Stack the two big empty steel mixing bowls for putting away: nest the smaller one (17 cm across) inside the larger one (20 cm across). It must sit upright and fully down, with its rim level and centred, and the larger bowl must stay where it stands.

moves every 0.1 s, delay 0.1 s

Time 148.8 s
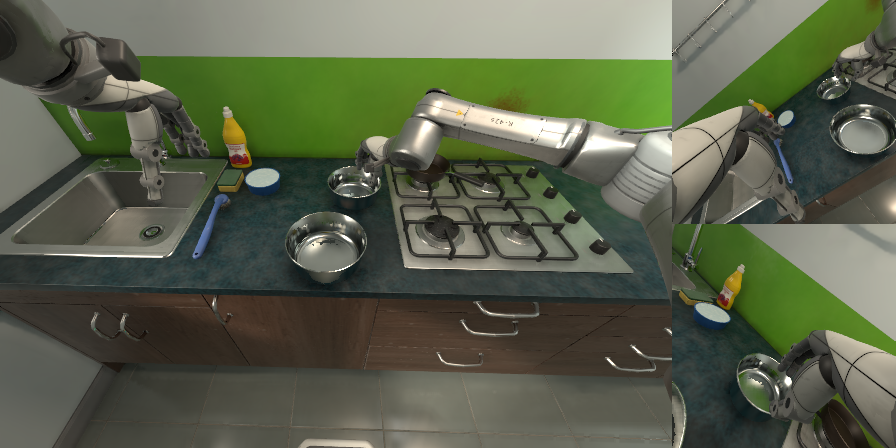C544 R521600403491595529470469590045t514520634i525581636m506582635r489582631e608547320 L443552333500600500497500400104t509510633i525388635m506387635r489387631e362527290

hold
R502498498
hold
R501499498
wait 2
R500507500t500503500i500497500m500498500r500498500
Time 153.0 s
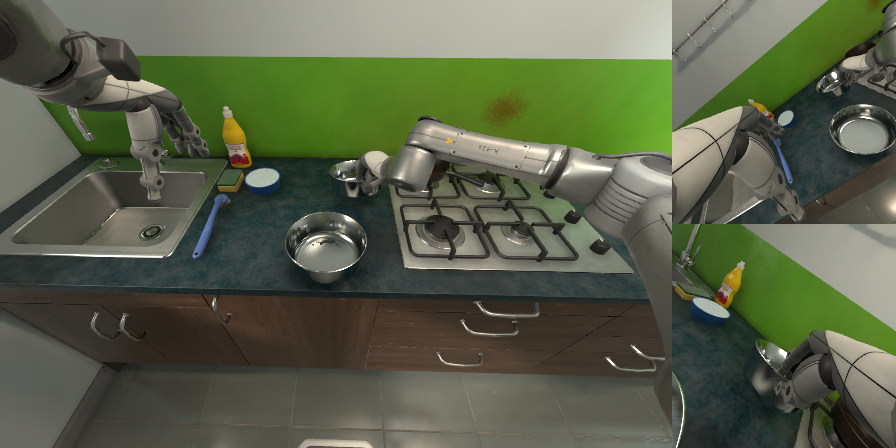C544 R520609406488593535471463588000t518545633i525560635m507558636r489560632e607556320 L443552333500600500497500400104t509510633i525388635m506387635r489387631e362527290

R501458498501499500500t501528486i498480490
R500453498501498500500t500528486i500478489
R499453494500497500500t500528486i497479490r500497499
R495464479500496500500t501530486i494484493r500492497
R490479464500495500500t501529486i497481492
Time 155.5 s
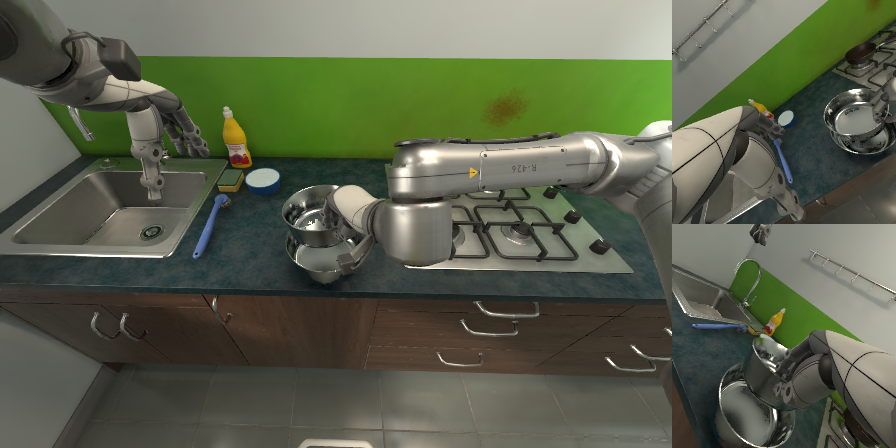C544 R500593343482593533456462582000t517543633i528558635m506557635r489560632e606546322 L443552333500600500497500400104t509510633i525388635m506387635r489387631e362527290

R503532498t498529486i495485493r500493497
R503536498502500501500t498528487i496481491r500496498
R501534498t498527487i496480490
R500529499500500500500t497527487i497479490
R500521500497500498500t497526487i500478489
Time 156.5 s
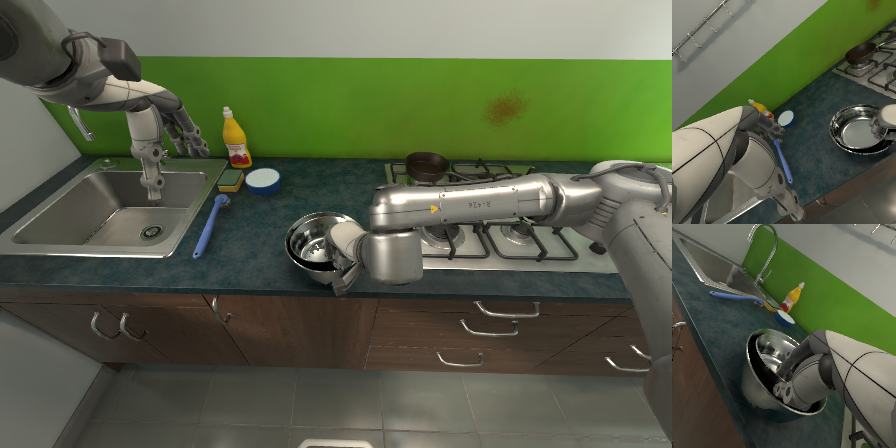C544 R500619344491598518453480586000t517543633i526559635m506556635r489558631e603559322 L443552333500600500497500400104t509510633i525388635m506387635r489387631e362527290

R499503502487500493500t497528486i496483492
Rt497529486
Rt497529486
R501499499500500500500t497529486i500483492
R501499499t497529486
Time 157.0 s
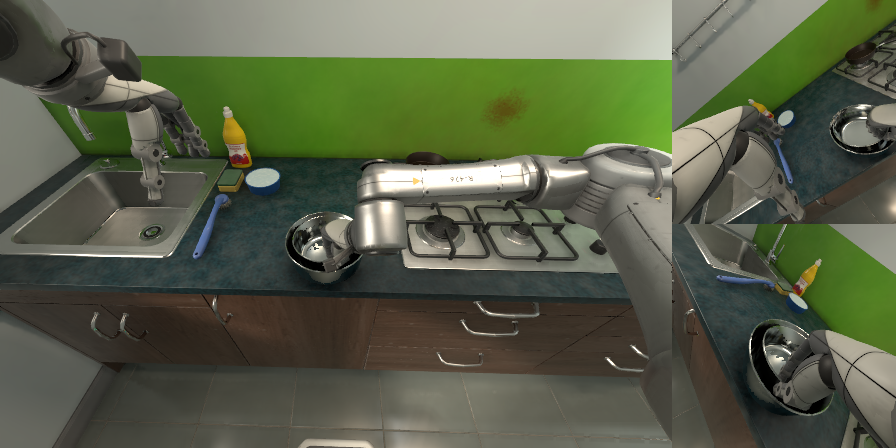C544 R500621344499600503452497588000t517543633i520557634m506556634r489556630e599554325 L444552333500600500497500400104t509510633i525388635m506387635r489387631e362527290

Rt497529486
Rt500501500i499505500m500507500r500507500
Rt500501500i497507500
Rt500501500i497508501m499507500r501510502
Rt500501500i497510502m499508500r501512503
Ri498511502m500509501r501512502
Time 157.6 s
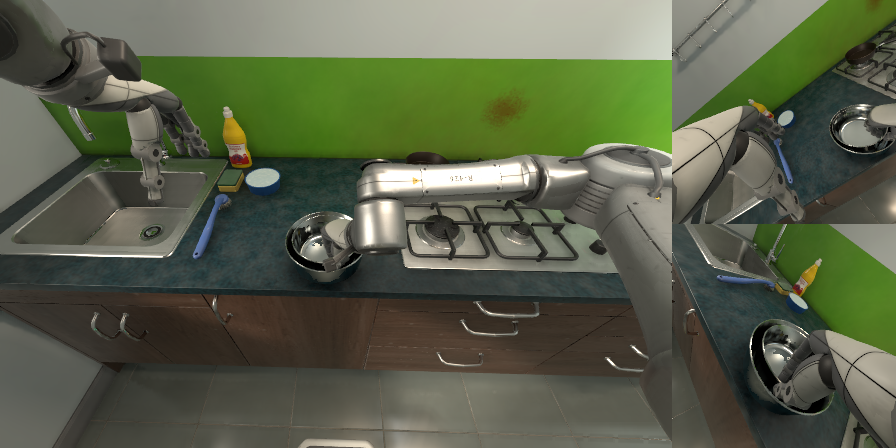C544 R500621344499600503452497588006t517543634i517566635m505565634r490568632e599554325 L443552333500600500497500400104t509510633i525388635m506387635r489387631e362527290

Ri498511501m501510501r500511501
Rt500500499i498510500m501511501r500511500
Ri498511500m501511501r500511500
Ri498512500m501512501r500511500
Ri497512499m501512500r500511499
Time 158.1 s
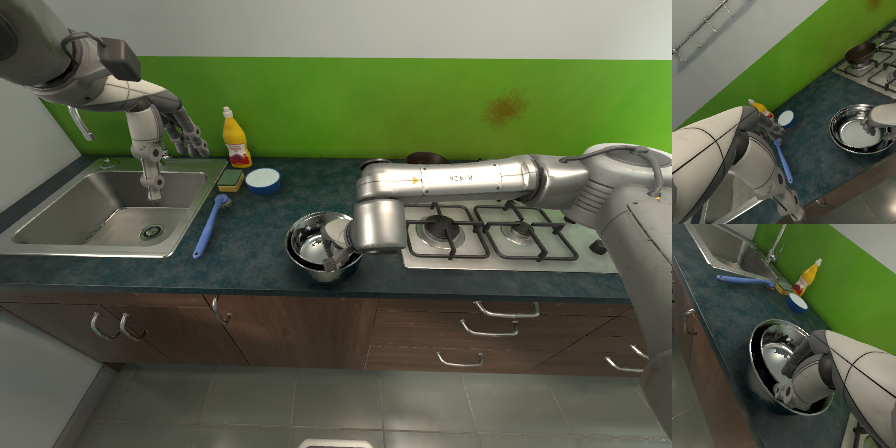C544 R500621344499600503452497588022t517543633i516581636m505582636r490584633e599554325 L443552333500600500497500400104t509510633i525388635m506387635r489387631e362527290

Ri497511499m501511500r500510499
Ri497511499m501508500
Ri497508499
R501497499499500500500
R502492498496500498500m502500500
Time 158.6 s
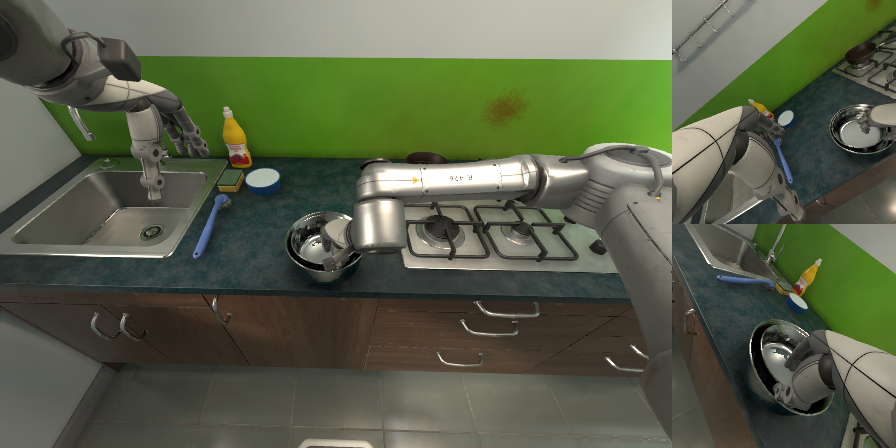C544 R500620344499600502452498588037t518544633i515596635m504597636r490596632e599554325 L444552333500600500497500400104t509510633i525388635m506387635r489387631e362527290

R503487498495500498500
R504483497495500498500i499503499r500501500
R505485494495500497500i504503500m502501500r500502500
R507491491495500497500i506503500r499503500
R509499489496500498500i506502500
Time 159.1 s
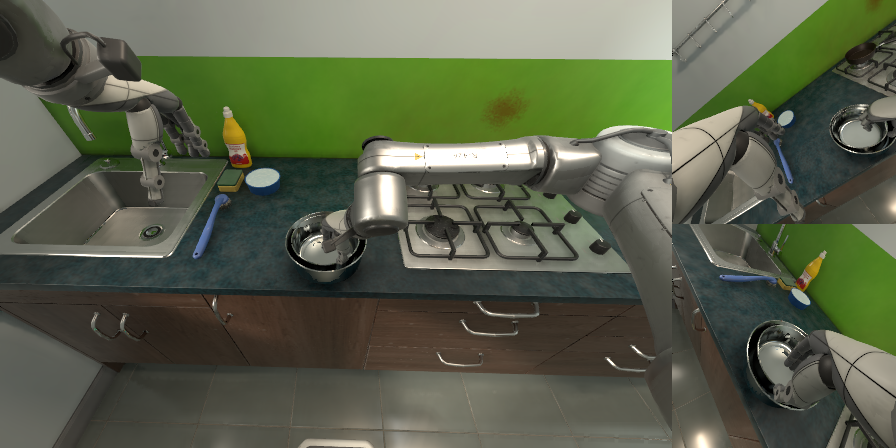C544 R502614342504600492453509588039t517543633i519599635m505598636r489598632e599548325 L444552333500600500497500400104t509510633i525388635m506387635r489387631e362527290

R510506488i505500500m501501499
R509510488r500501499
R507512489
R506510490
R505506491
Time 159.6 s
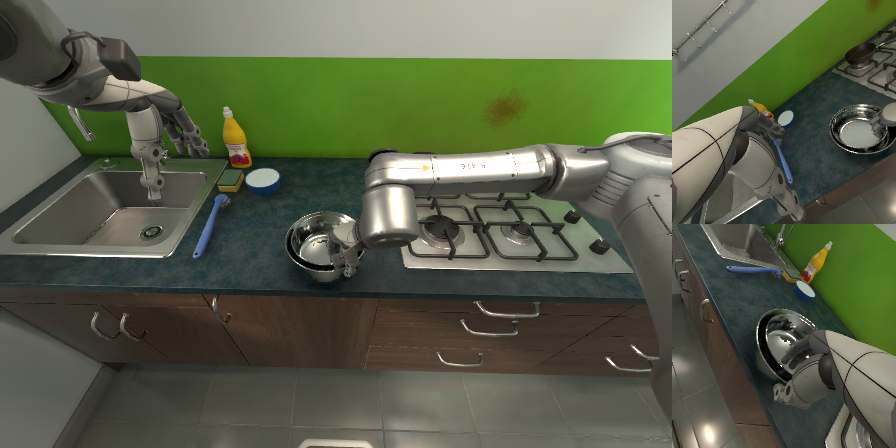C544 R506619336505599491453511588040t517543633i524599635m506599635r489600631e601550324 L443552333500600500497500400104t509510633i525388635m506387635r489387631e362527290

R504500492i501500501
R503492495i501499501
R502481498i501499501
R501471499i500499500
R501462498
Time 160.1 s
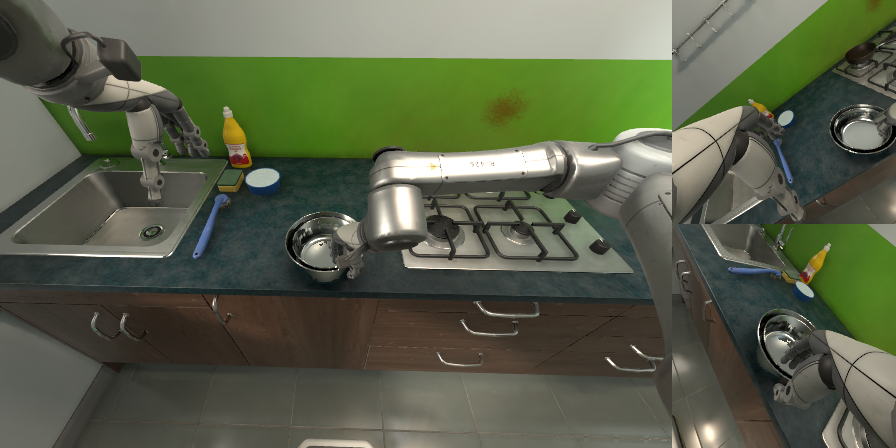C544 R507614334505599491453510588040t517543633i525599636m506599635r489600631e603548323 L443552333500600500497500400104t509510633i525388635m506387635r489387631e362527290

R501456496
R502455495
R504458493
R505466493
R504475493
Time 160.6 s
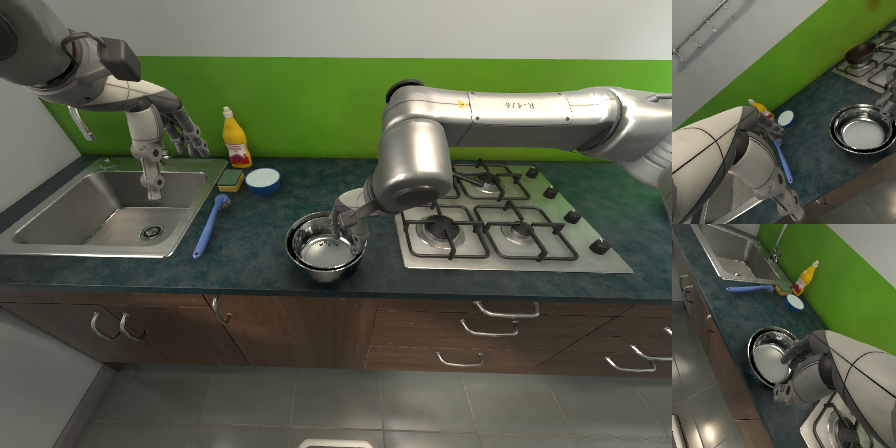C544 R508592332505599491453510588040t517543633i525599636m506599635r489600631e605534321 L444552333500600500497500400104t509510633i525388635m506387635r489387631e362527290

R503484495
R502493497
hold
hold
hold
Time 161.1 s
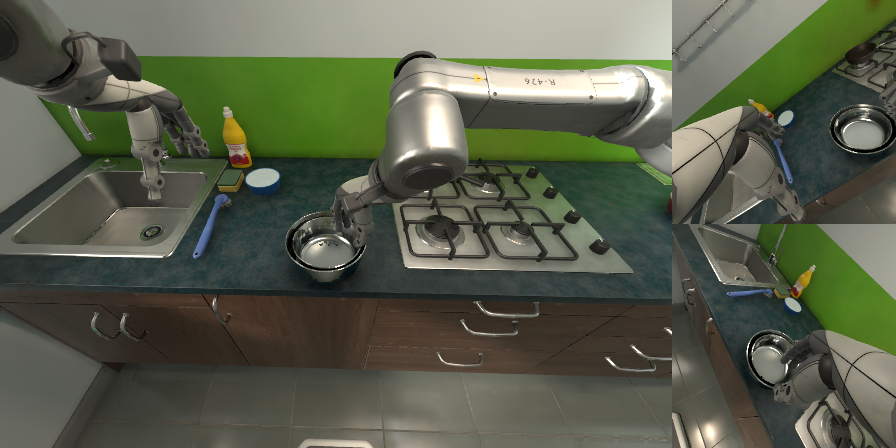C544 R509586331505599491453511588040t517543633i525599636m506599635r489600631e606529320 L443552333500600500497500400104t509510633i525388635m506387635r489387631e362527290

hold
hold
hold
hold
hold
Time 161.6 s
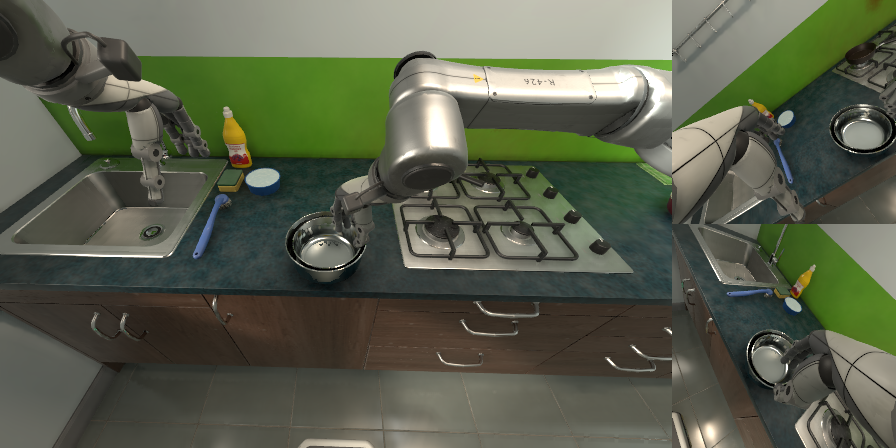C544 R509586331505599491453511588040t517543633i525599636m506599635r489600631e606530320 L444552333500600500497500400104t509510633i525388635m506387635r489387631e362527290

done
